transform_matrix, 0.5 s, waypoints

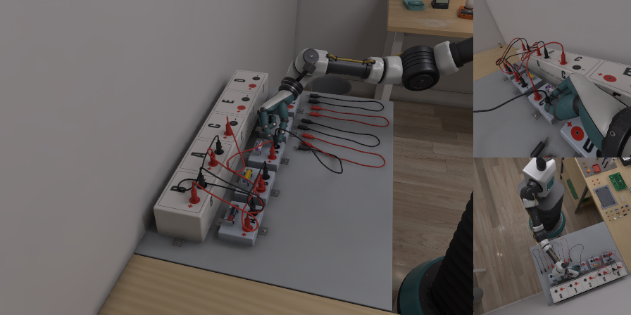R 649 -376 871, 16 70 -70, 99 -13 10, 0, tips 17 37 124, 17 58 126, 6 45 62, -10 43 56, -22 42 51. Base. Camera 1049 501 1576, -24 -74 -63, -95 33 -2
matrix: 0.014 0.986 0.163 0.649 0.704 -0.126 0.699 -0.376 0.710 0.105 -0.696 0.871; gripper: 0.000; thumb: 0.017 0.037 0.124; index: 0.017 0.058 0.126; middle: 0.006 0.045 0.062; ring: -0.010 0.043 0.056; little: -0.022 0.042 0.051
base: 0.000 0.000 0.000

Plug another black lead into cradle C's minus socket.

matrix: 0.104 0.963 0.248 0.646 0.696 -0.249 0.673 -0.375 0.710 0.103 -0.696 0.869; thumb: 0.015 0.063 0.112; index: 0.021 0.029 0.113; ring: -0.010 0.043 0.055; little: -0.021 0.041 0.052
